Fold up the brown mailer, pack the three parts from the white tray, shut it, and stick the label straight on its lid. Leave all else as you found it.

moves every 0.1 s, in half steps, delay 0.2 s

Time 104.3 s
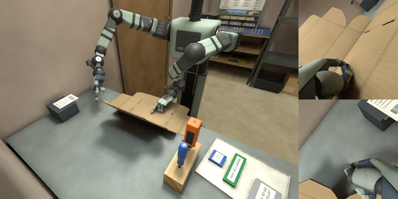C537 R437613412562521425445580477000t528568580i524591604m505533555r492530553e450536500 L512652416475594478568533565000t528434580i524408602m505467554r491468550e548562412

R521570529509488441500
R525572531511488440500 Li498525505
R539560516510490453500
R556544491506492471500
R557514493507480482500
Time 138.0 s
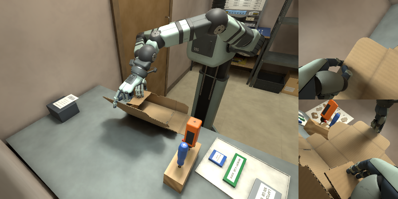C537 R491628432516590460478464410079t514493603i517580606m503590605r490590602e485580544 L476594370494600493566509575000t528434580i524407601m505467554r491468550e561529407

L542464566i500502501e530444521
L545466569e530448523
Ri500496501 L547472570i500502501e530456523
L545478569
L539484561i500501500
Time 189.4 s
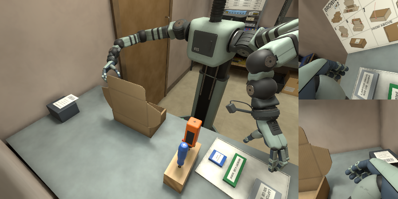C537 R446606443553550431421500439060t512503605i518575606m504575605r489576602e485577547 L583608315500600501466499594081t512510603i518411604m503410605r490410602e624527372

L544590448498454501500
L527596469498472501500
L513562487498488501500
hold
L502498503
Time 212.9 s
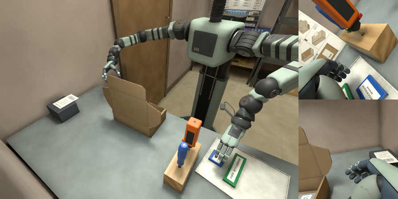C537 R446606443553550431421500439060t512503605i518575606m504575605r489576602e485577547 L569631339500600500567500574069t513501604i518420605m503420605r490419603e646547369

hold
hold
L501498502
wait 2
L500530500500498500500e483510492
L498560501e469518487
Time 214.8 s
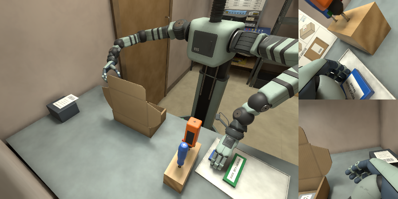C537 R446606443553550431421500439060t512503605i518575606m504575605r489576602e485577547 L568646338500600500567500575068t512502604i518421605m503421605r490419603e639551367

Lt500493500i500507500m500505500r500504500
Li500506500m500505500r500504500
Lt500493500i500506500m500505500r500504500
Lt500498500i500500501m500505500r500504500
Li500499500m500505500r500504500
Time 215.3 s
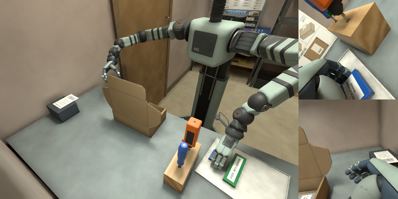C537 R446606443553550431421500439060t512503605i518575606m504575605r489576602e485577547 L568646339500600500567500574055t512497604i518431605m503428605r490426603e639551367

Lm500505500r500504500
Lt501494501i500502500m500500501r500506500
Lt501486500i500507500m500502500r500506500
Lt501478499i499511499m500504500r500502499
Lt501475498i499511499m500505499r500503499
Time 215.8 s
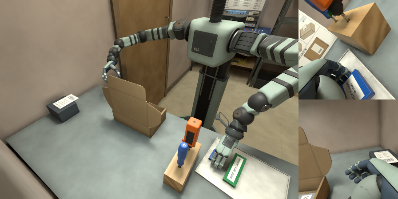C537 R446606443553550431421500439060t512503605i518575606m504575605r489576602e485577547 L568646338500600500567500574054t512497604i518431605m503431605r490432603e639551367

Li499511499m500506499
Lr500503500
L502496499i500512498
L502474499
L503442501
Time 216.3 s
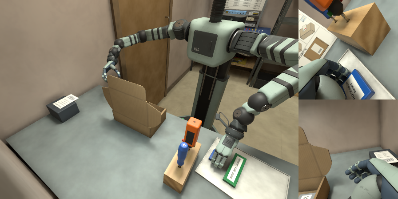C537 R446606443553550431421500439060t512503605i518575606m504575605r489576602e485577547 L568646339500600500567500574051t512495605i517432605m503432605r489432602e639551367

L502404503
L499376506
L495366511499498498500
L492370517e505454514
L486370522502498499500e495450513
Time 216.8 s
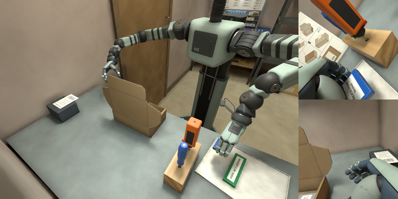C537 R446606443553550431421500439060t512503605i518575606m504575605r489576602e485577547 L568623339499600500567501575051t513495605i518432605m503432605r489432602e646545370

L484370526502496499500e484440516
L483370529t500477497m501506499
L479378536500496500500
L462414558500492500500
L443458580500488500500
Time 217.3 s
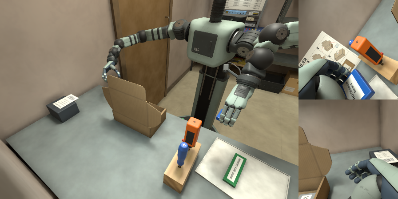C537 R446607443553550431421500439060t512503605i518575606m504575605r489576602e485577547 L563589345500600500564500576051t513495605i518432605m503432605r489432602e645531374

L426500590502488499500
L415524588502490499500
L407542576500494500500e370474516
L402554562e365496515
L405566553501498502500e369512517
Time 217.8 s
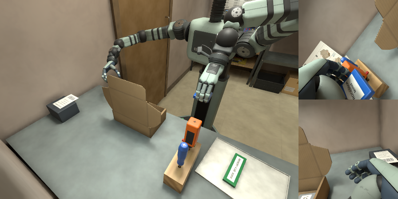C537 R446607443553550431421500439060t512503605i518575606m504575605r489576602e485577547 L545584366501600500557500582051t512495604i518432605m503432605r489432602e625513381

L410574550501498502500e373526520
L415578549501498502500t499478498e377540526
L415580549501498502500e383552534
L415580549500498500500e389560540
L415580546
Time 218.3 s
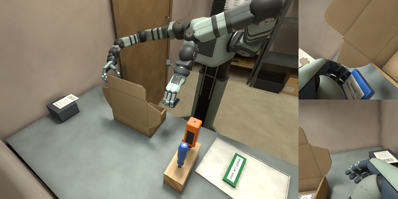C537 R446607443553550431421500439060t512503605i518575606m504575605r489576602e485577547 L519604381501600500555499584051t512495604i518432605m503432605r489431602e589517387

L420576536499498503500
L431566523
L461538510
hold
hold
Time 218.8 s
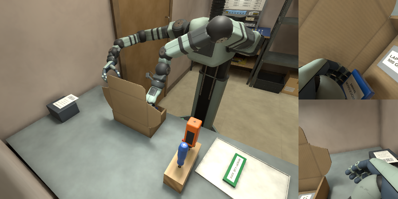C537 R446607444553550431421500439060t512503605i518575606m504575605r489576602e485577547 L497624391500600500554500584051t512495604i518432605m503432605r489431602e564534399

hold
hold
hold
hold
L506500498
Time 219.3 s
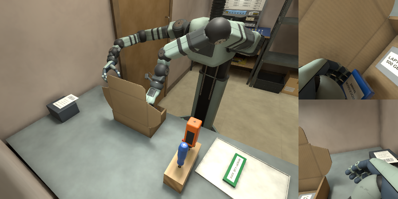C537 R446607443553550431421500439060t512503605i518575606m504575605r489576602e485577547 L497624390500600500554500584051t512495604i518432605m503432605r489431602e562536400

hold
hold
hold
L502540499
L501580497
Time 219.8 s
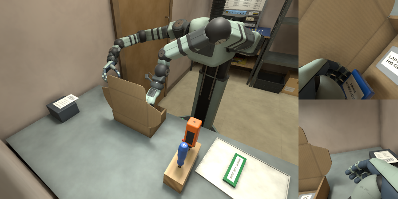C537 R446607443553550431421500439060t512503605i518575606m504575605r489576602e485577547 L497625390500600500554500584051t512495604i518432605m503432605r489431602e563536399

L501588497
L502576499
L503552501
L504530502t501477498m500506499
L506512501
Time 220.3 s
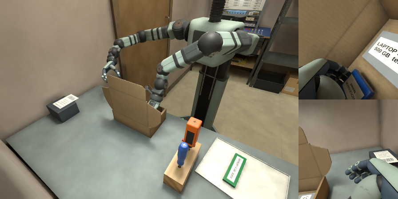C537 R446607443553550431421500439060t512503605i518575606m504575605r489576602e485577547 L496644390500600500554500584051t512495604i518432605m503432605r489431602e559547400

hold
hold
L502498499
hold
hold
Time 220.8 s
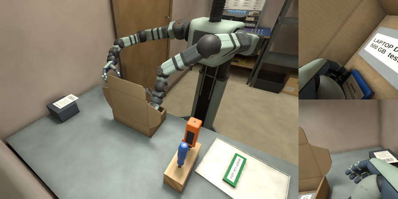C537 R446607444553550431421500439060t512503605i518575606m504575605r489576602e485577547 L496646390500600500554500584051t512495604i518432605m503432605r489431602e558550401

hold
L503500501t501481498i500510499m500505499
Lt500492500i500504500m500502500r500501500
L506502501t500501500i500499500m500499500r500499500
hold
Li500499500m500499500r500499500
Lt500501500i500499500m500499500r500499500
Lt500502500i500497500m500497500r500497500
Lt500505500i500492500m500491500r500493500
Lt500508500i500486500m500487501r500490500
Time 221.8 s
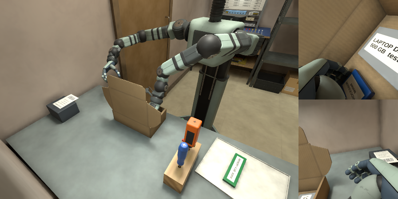C537 R446607444553550431421500439060t512503605i518575606m504575605r489576602e485577547 L497646390500600500554500584055t512498604i518431605m503431605r489430602e558550401

Lt501505500i500486499m500487500
Lt501501500i500493499m500489500
Lt501499500i500501500m500493500
Lt500498501m500500501
Lt500493501i500506501m500504500
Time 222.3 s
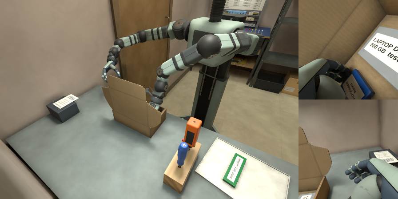C537 R446607444553550431421500439060t512503605i518575606m504575605r489576602e485577547 L497646390500600500554500584075t512505604i518416605m503418605r489420603e558550401

Lt500486501i500509501m500507500
Lt501479501i499512501m500509500
hold
L502502499t501488500i500502501m500502501
L501502497t501496499i500501499m500501500r500509500
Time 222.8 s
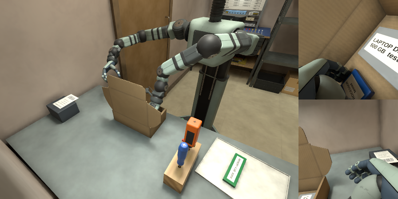C537 R446606444553550431421500439060t512503605i518575606m504575605r489576602e485577547 L497646390500600500554500584057t512495606i517428606m503424605r489420602e558550401

L503494498t500507498i500496499m500498500
L503484498m500497500
L506458501m500498500
L511432505t500502500i500497500m500498500r500494500
L513410505t500503500i500496500m500497500r500491500
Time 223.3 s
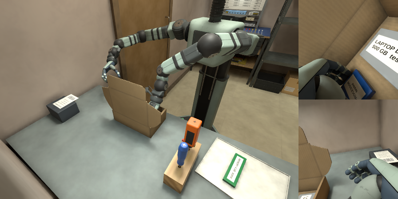C537 R446607443553550431421500439060t512503605i518575606m504575605r489576602e485577547 L496644390500600500554500584061t512497605i517425605m503424605r489428602e558549400

L516400506
L512428504
L507472503
L503496501
hold
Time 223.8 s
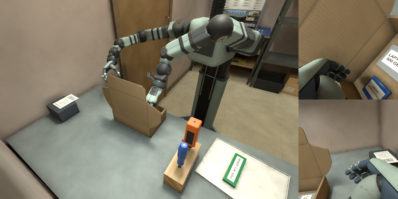C537 R446606444553550431421500439060t512503605i518575606m504575605r489576602e485577547 L499623391499600500554500584069t512502604i517420605m503420605r489420603e564533399

L506496498t500498500i500501500m500501500
L532470483500508500500t500494500i500504500m500505500r500504500
L567436464500518500500i500505500
L586416453500522500500t500498500i500501500m500501500r500505500e607434436
L591412452500522500500t501492500i500504500m500502500e620442442
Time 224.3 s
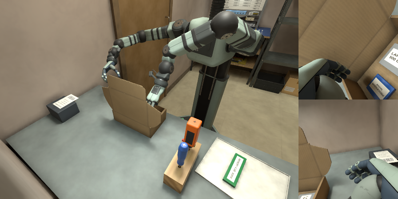C537 R445607444553550431421500439060t512503605i518575606m504575605r489576602e485577547 L503619389500600500557500582063t512498604i517423605m503423605r489421602e567530397

L589412453500522500500t500499500i501500500m500501500r500501500e629452450
L588414454500522500500t500493500i500504500m500503500r500501500
L588416454500522500500t500502500i500501500m500501500
L588418454499522498500
L593428448499524498500i500499500
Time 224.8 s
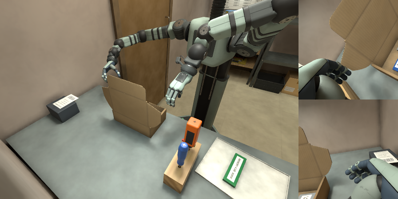C537 R446607443553550431421500439060t512503605i518575606m504575605r489576602e485577547 L527595376499600500573501568054t513492604i518426605m503426605r489425602e601515383

L600440444502526499500
L603462439502534499500
L602484432499544498500e614584482
L587510428497558499500e582598478
L571530427499570498500e546576483
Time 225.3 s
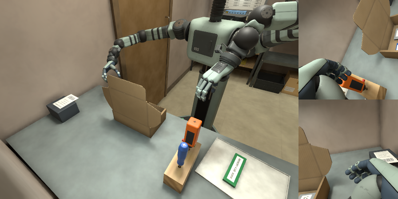C537 R446606443553550431421500439060t512503605i518575606m504575605r489576602e485577547 L550580362500600501587500549057t513495604i517426605m503426605r489425602e639520378

L559558430499572498500
L552584438497568499500
L551600440497566499500
L550602442497564499500
L550604442497564499500
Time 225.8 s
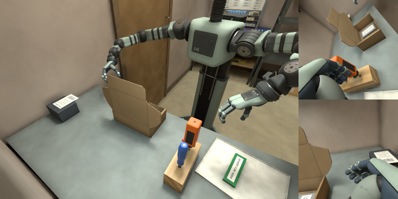C537 R446607443553550431421500439060t512503605i518575606m504575605r489576602e485577547 L569592343500600501600500491057t513495604i517426605m503426605r489425602e651538374

L549604444497562499500
L538610457498548501500
L525614473498530501500
L515582490500514500500
L506530498
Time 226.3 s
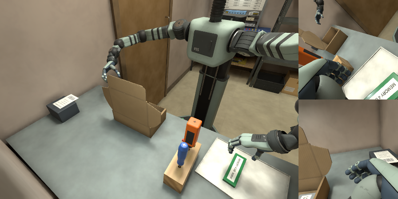C537 R446607443553550431421500439060t512503605i518575606m504575605r489576602e485577547 L582624328500600501578500437057t513495604i518426605m503426605r489425602e630543366

L501500502497500499500
hold
hold
L501500502
hold
